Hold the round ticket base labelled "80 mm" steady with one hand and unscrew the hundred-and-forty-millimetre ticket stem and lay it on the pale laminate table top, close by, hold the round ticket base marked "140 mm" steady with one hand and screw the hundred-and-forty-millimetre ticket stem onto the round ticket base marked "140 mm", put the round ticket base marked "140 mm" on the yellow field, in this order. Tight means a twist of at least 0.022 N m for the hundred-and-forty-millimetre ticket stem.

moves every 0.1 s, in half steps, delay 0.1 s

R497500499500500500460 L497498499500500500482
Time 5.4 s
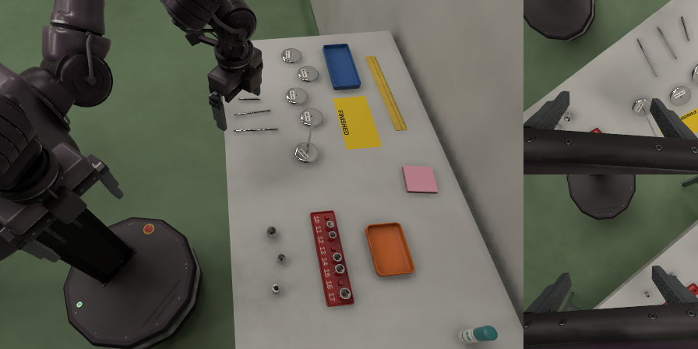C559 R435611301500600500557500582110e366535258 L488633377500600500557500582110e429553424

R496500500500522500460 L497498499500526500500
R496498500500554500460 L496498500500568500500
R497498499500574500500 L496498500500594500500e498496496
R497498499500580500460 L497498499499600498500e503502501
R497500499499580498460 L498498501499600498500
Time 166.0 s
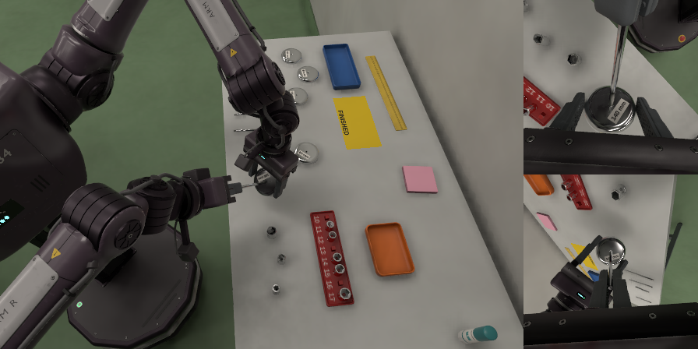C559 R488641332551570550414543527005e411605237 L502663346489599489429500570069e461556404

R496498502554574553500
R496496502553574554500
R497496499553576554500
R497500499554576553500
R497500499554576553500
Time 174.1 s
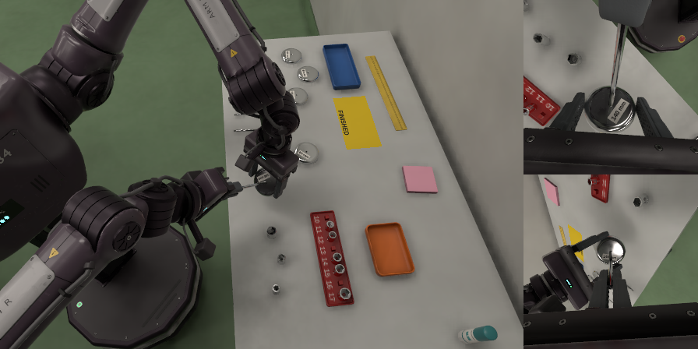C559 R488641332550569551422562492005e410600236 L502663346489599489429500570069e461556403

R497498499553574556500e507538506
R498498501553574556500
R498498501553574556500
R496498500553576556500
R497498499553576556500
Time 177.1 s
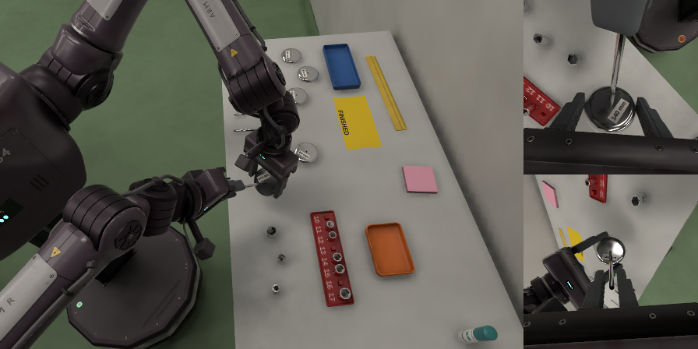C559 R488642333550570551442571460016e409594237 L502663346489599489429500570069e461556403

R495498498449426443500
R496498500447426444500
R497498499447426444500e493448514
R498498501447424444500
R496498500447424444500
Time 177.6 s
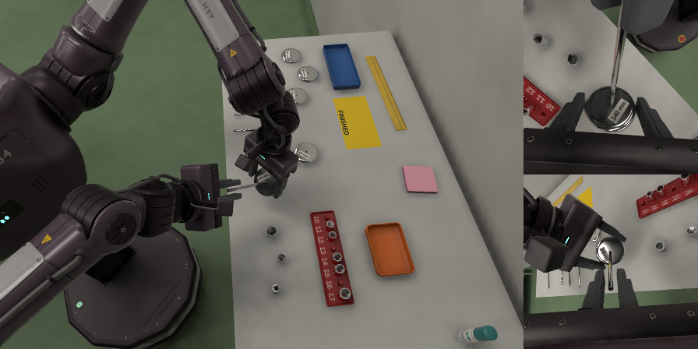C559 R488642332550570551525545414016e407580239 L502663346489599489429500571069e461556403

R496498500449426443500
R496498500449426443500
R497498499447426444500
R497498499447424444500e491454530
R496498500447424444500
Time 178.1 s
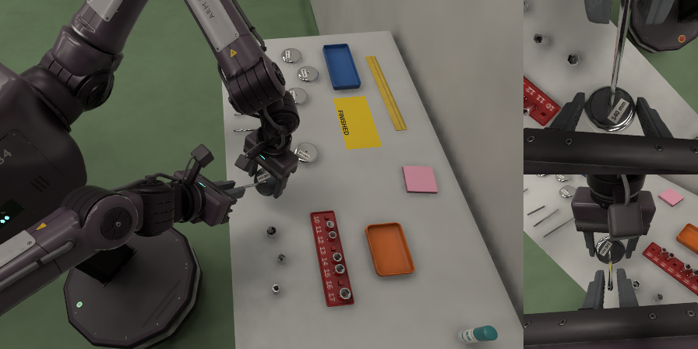C559 R488642332550570551584475451016e404568244 L502663346489599489429500571069e461556403

R496498500447426444500
R497498499449426443500
R497498499449424443500
R497498499447424444500
R496498500447426444500e489464548
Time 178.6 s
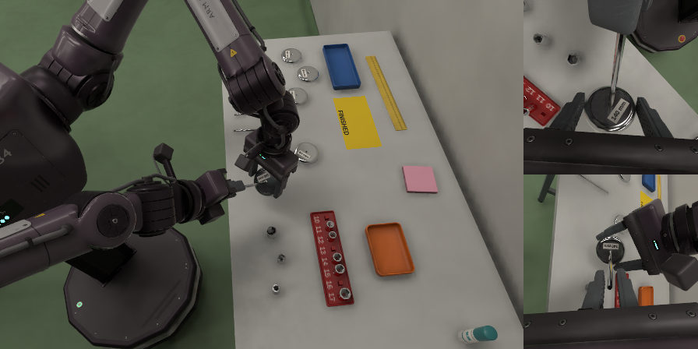C559 R488642332550570551561430536016e401557254 L502663346489599489429500571069e461556403

R496498500447426444500
R496498500450430447500
R497498499471458467500
R497498499491486489500 L497496499
hold
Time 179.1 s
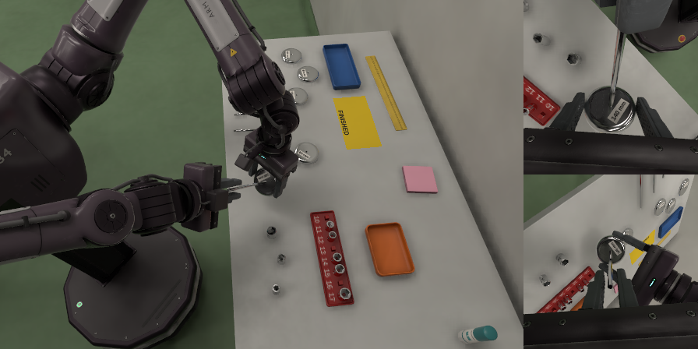C559 R488641332551569551508437577016e398551262 L502663347489599489429500570069e461556403

hold
R496498502500500500484
hold
hold
hold
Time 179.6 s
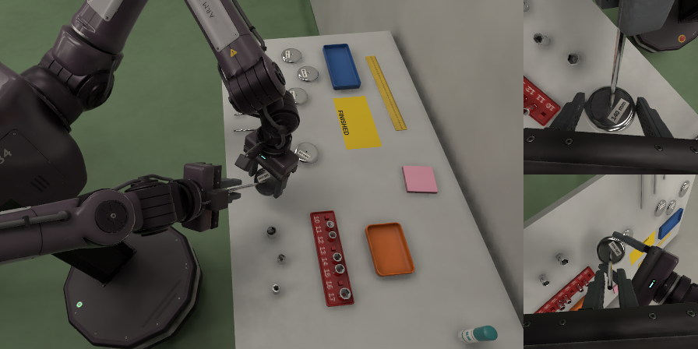C559 R488641333551569551508437577014e398551262 L502663347489599489429500571069e461556403

hold
hold
R497498499504506505500
R497498499523532523500
R497498499542560545500
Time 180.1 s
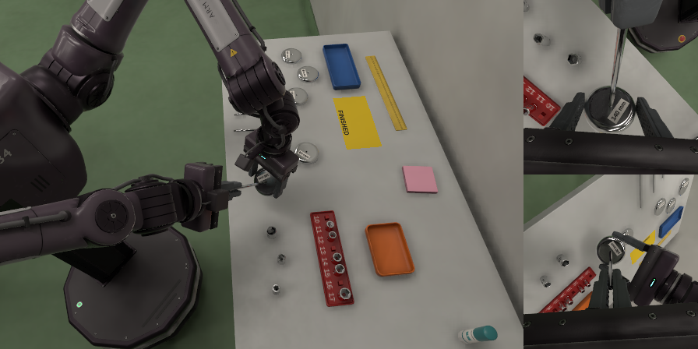C559 R488641333551570551521433571005e399552260 L502663347489599489429500570069e461556403

R497500497553572554500
R497500497553574556500
R497498499553576556500
R496498500553576556500e515538468
R496498502553574554500
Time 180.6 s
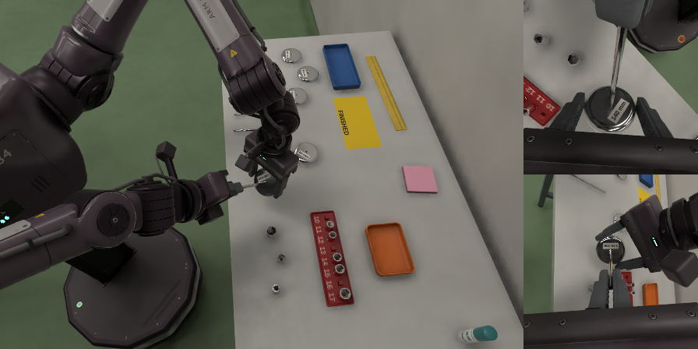C559 R488642332551570551583444495005e402562249 L502663346489599489429500571069e461556403

R496498500553574556500
R497498499555574555500
R497498499555574555500
R497498499553574554500e512542482
R498498501553574554500
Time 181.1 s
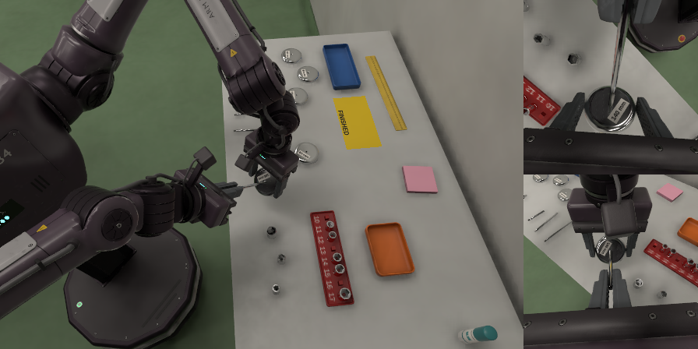C559 R488642332550570551564509424005e405574241 L502663346489599489429500571069e461556403

R498498501553576556500
R497498499553576556500
R497498499553576554500
R497498499553576554500
R497498499553576556500e508542492
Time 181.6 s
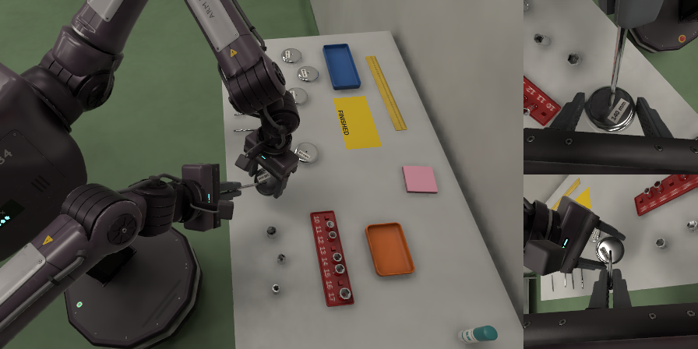C559 R488642333550570551483566426005e408588237 L502663346489599489429500571069e461556403

R497498499553574556500
R497498499553574554500
R497498499553576554500
R497498499553576556500
R497498499553574556500
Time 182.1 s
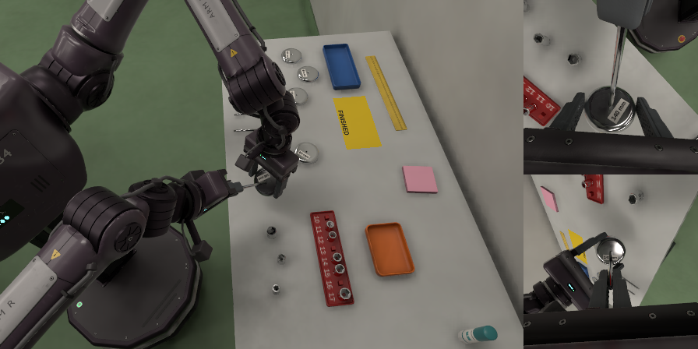C559 R488642332551569551419559501005e410601236 L502663346489599489429500570069e461556403

R497498499553574556500
R497498499553574556500e506538508
R497498499553574556500
R496498500553574556500
R497498499553576556500
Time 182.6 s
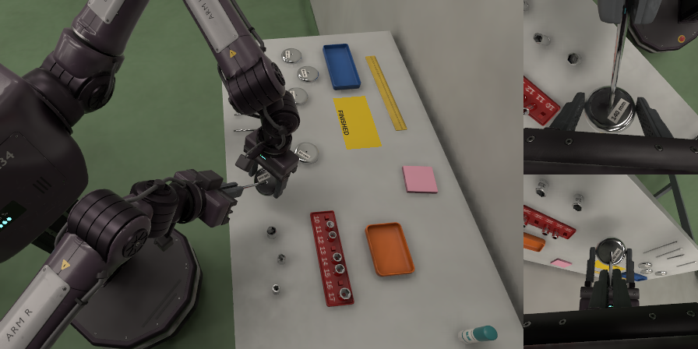C559 R488642332550570551433494574005e411613239 L502663346489599489429500570069e460557403

R497498499553576556500
R497498499553574556500
R498498501549570551500
R497498499530544531500
R497498499510516509500
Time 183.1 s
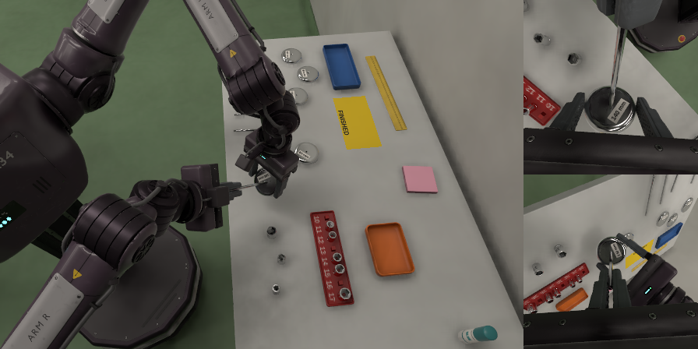C559 R488642333550570551499441581005e412622243 L502663346489599489429500570069e460557404

hold
hold
R497498499499500498511
hold
hold
hold
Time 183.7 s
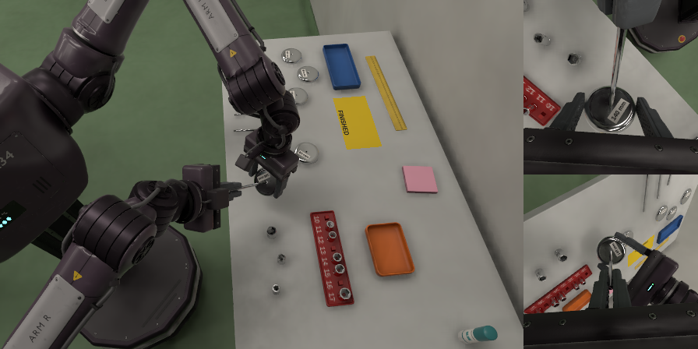C559 R488642332551569551500440580016e412622243 L502663346489599489429500570069e460557404

hold
hold
R496498500497494497500
R496498500477468477500
R497498499458440455500
R496498500449428445500
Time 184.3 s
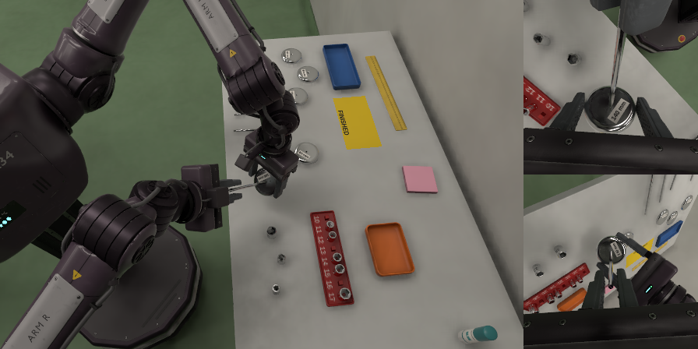C559 R488642333550569551480452585016e412619241 L502663346489599489429500571069e460557404

R496498500447426444500
R496498500446426442500
R497498499447426444500e497454486
R497498499447426444500
R497496499447424444500
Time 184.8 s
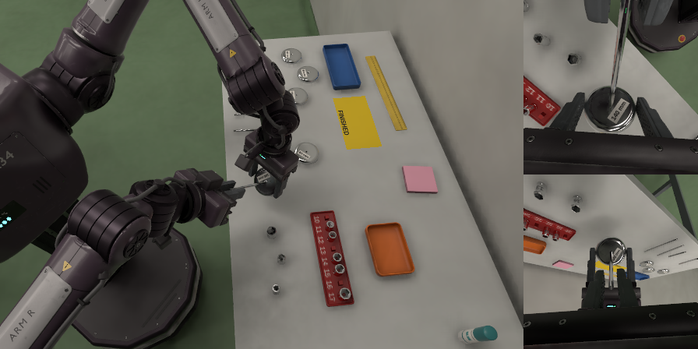C559 R488642332551570551418521553016e411608238 L502663346489599489429500570069e460557404

R496498500447424444500
R496498500449426443500
R496498500449426443500
R497498499447426444500e494450500
R497498499446426442500
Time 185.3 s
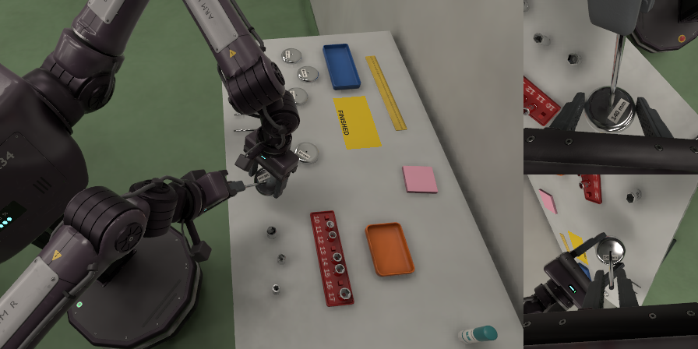C559 R488642333550570551435570469016e409596236 L502663346489599489429500571069e460557404

R496498500446424442500
R496498500447424444500
R497496499447426444500
R497498499447426444500e492452512
R497498499449426443500
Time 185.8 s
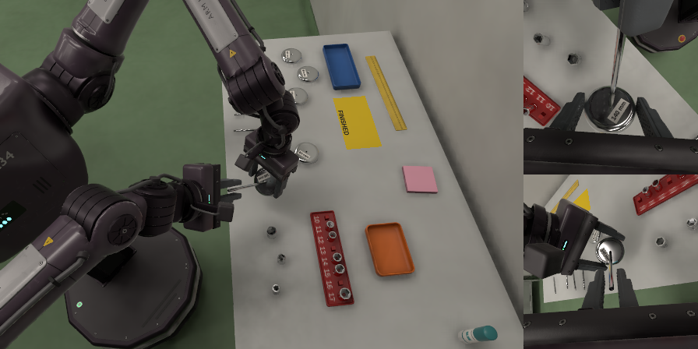C559 R488642333550570551516550415016e407582238 L502663346489599489429500571069e460557404

R496498500449426443500
R496498500447424444500
R496498500447424444500e489452526
R497498499447426444500
R497498499447426444500
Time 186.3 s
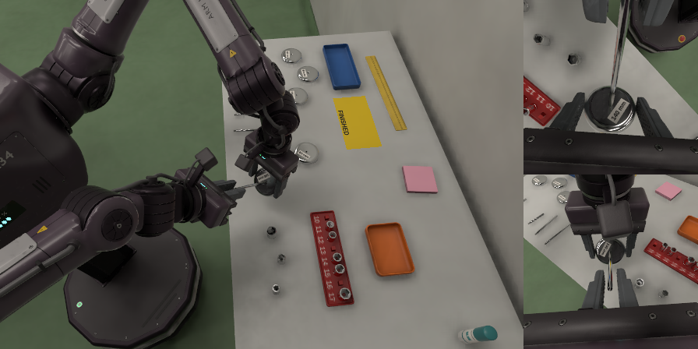C559 R488642332550570551581482444016e403569244 L502663346489599489429500570069e460557404

R498498501447426444500
R496498500447424444500
R496498500449424443500
R496498500449426443500
R497498499447426444500e490464545
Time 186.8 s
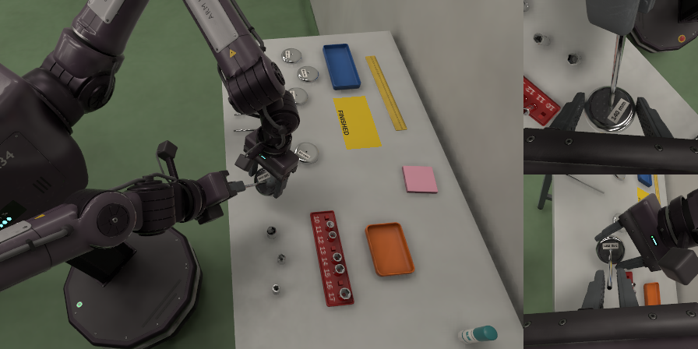C559 R488642333551569551567431527016e400559252 L502663346489599489429500571069e460557404

R497498499447426444500
R497498499451432449500
R496498500469458467500
hold
R497498499499498498500
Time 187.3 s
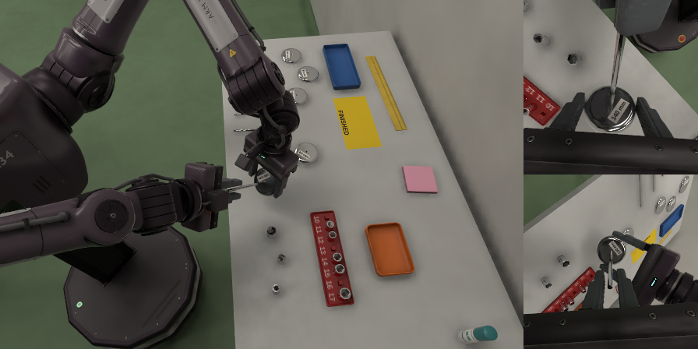C559 R488641333551569551509437577016e398553261 L502663347489599489429500570069e460557404

R497500499
hold
hold
hold
hold
R496498500
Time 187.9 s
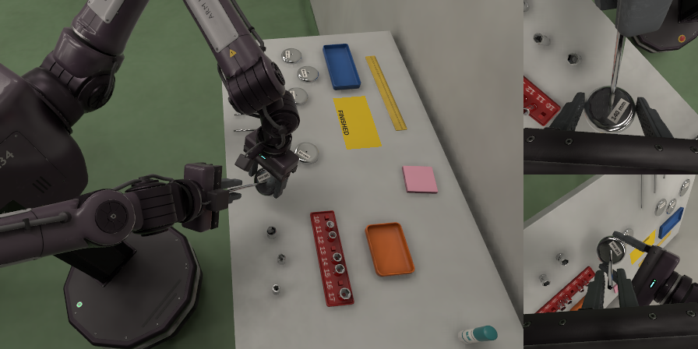C559 R488642333551569551509437577016e398553261 L502663346489599489429500571069e460557404

hold
hold
R496496500500500500484
hold
hold
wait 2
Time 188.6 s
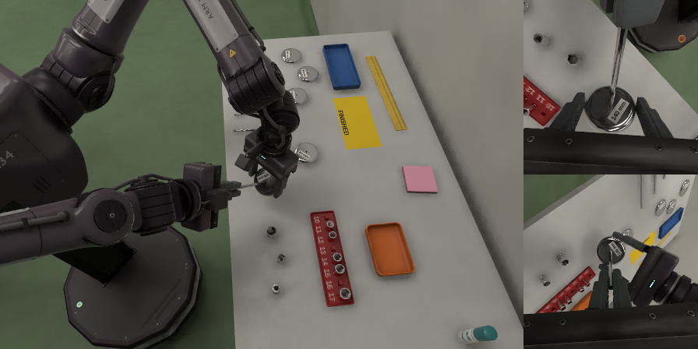C559 R488641333551569551509437577005e398553261 L502663346489599489429500571069e460557404

hold
R497498499503504503500
R497498499523532523500
R497500499542560545500
R497500499553572554500
R497500499553574556500
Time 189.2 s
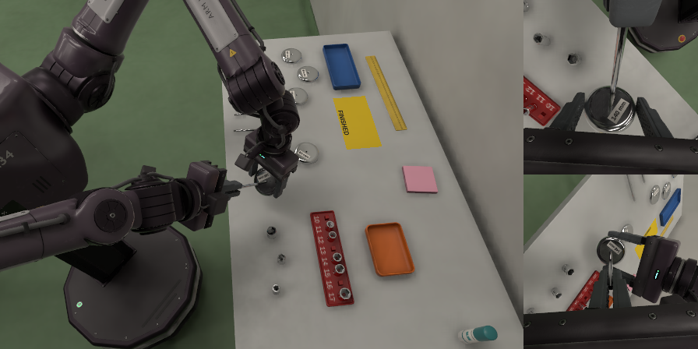C559 R488641333551570551545428553005e400557254 L502663347489599489429500570069e460557403

R497498499553574556500e515536468
R496498502553574556500
R496498502553574556500
R496500500553574556500
R497500499555574555500
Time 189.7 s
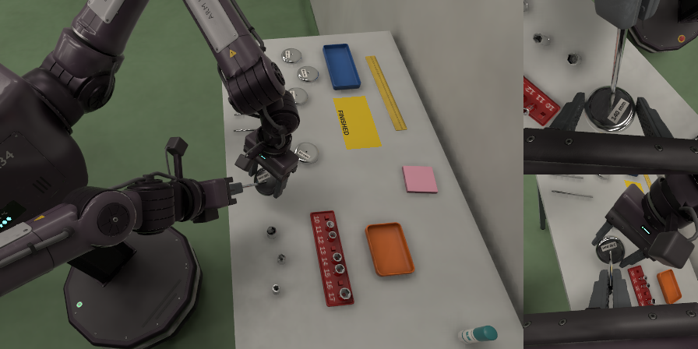C559 R488641333550570551586460470005e403568245 L502663347489599489429500570069e460557404

R497500499555574555500
R498498501553574556500
R496498502553574556500e514542486
R496498502553574556500
R496498502553574556500
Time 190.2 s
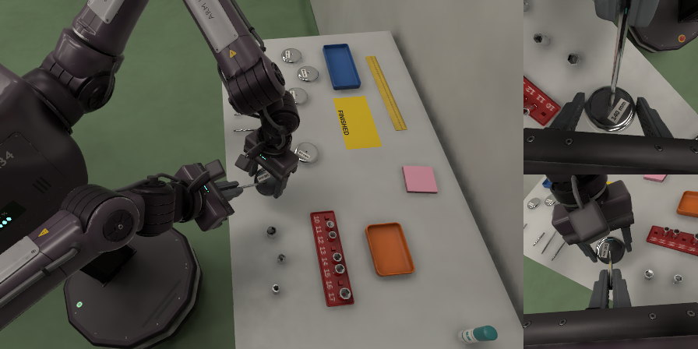C559 R488642333550570551544530415005e406581239 L502663346489599489429500571069e460557404

R497500499553574556500
R497498499553576556500
R497498499553576556500
R498498501553574554500
R498500501553574554500e510544502
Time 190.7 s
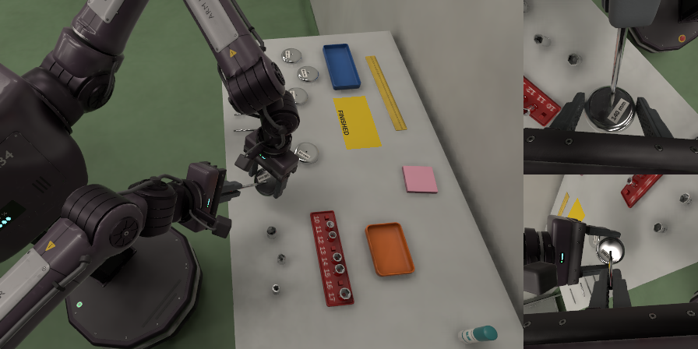C559 R488642333550570551458572444005e409595236 L502663346489599489429500571069e460557404

R498500501553574556500
R496500500553574556500
R496498500553574556500
R497498499553574556500
R498498501553574556500e506534510
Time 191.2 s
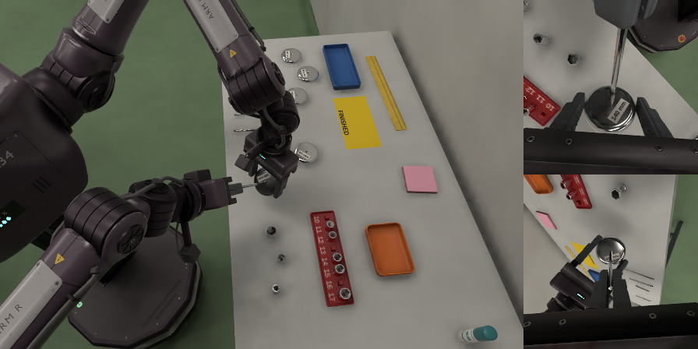C559 R488642333551569551414543527005e411608237 L502663346489599489429500571069e460557403

R496498502553574556500
R496498502553574556500
R497500499553576556500
R497500499553574556500
R497500499553574556500
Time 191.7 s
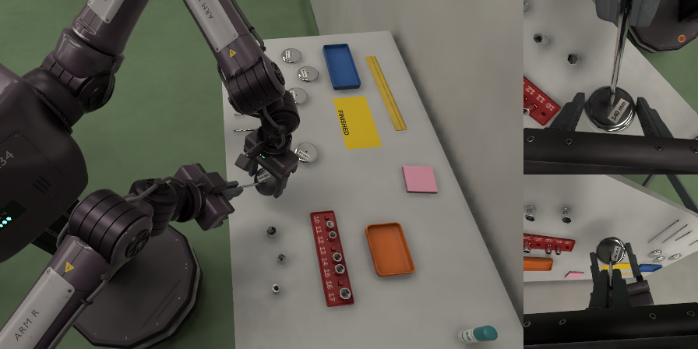C559 R488642333551570551453473584005e412618241 L502663346489599489429500571069e460557404

R498498501549570551500
R498498501531544533500
R497498499511516511500
hold
hold
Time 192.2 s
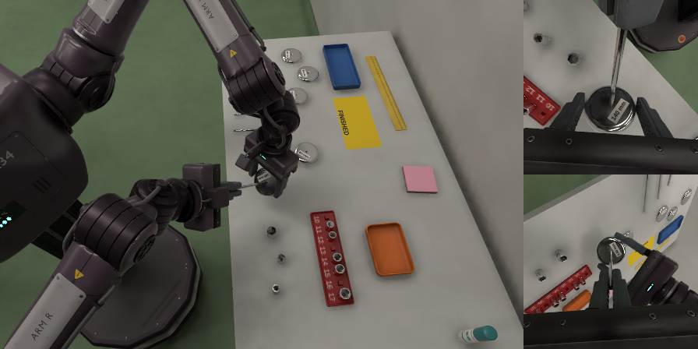C559 R488642333550570551501440580005e412623244 L502663346489599489429500570069e460557404

R497498499499500498511
hold
hold
hold
R496498502496494495500
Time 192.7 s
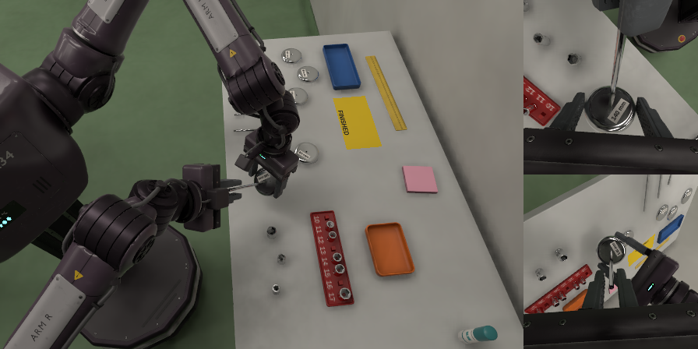C559 R488642333551569551501441580016e412623243 L502663346489599489429500571069e460557404

R496498502477468477500
R496498500458440455500
R497498499449428445500e496462480
R497498499447426444500
R496498500447426444500
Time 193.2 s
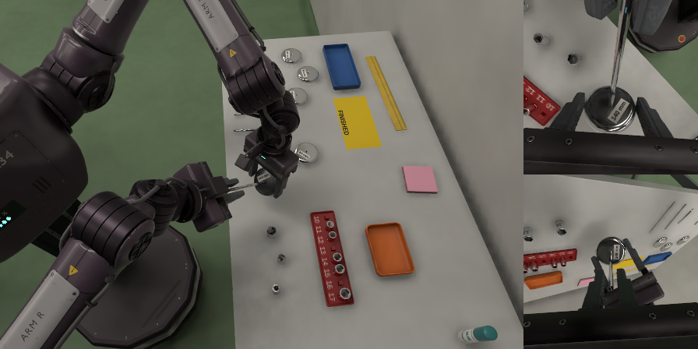C559 R488642333551569551441484579016e412615240 L502663346489599489429500571069e460557404

R496498500447426444500
R497498499447424444500
R497498499447424444500
R497498497447426444500e494454492
R495498498447426444500
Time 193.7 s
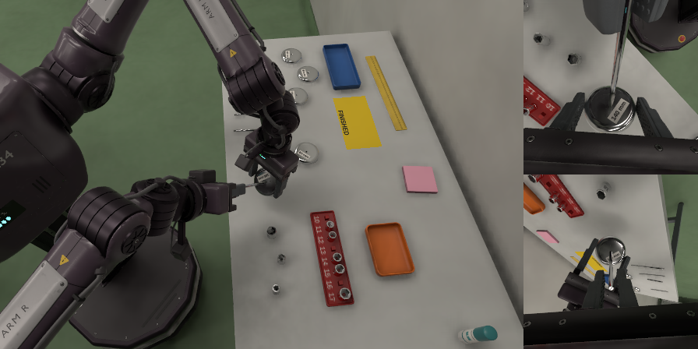C559 R488642333550570551415552513016e411604237 L502663346489599489429500570069e460557404

R496498500447424444500
R496498502449424443500
R497498499449426443500e492450501
R497498499446426442500
R496496500447426444500
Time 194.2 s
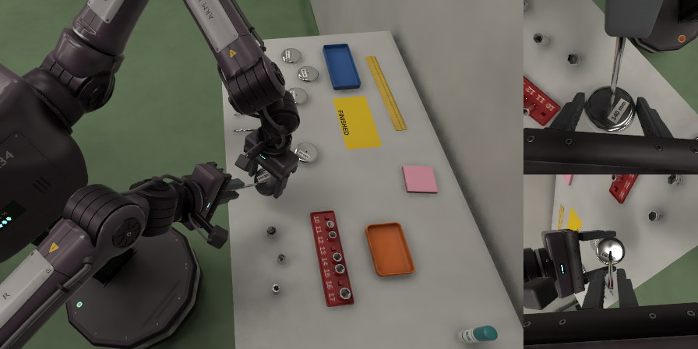C559 R488642333550570551472569433016e408590237 L502663346489599489429500570069e460557404

R496498500447426444500
R497498499449426443500
R497498499449424443500
R496498500447424444500
R496498500447426444500e489450522
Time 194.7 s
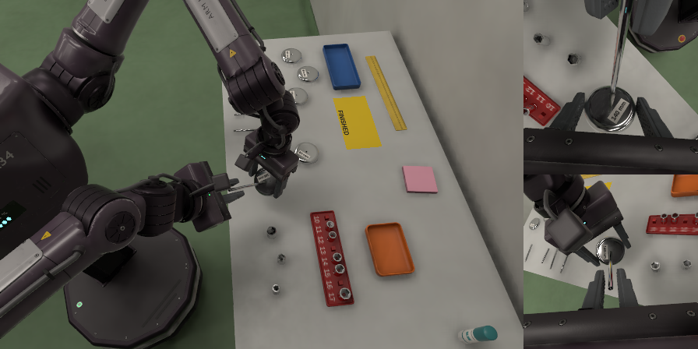C559 R488642333550570551556519419016e406578240 L502663346489599489429500571069e460557404

R496498500447426444500
R496498500447426444500
R497498499449426443500
R497498499447426444500
R497498499447426444500
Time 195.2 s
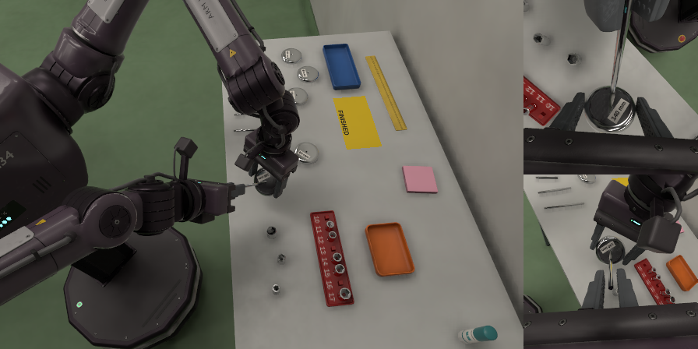C559 R488642333551570551585450483016e403565247 L502663346489599489429500571069e460557404

R496498500447424444500
R496498500447424444500e489462541
R497498499447426444500
R496498500447426444500
R496498500451430449500
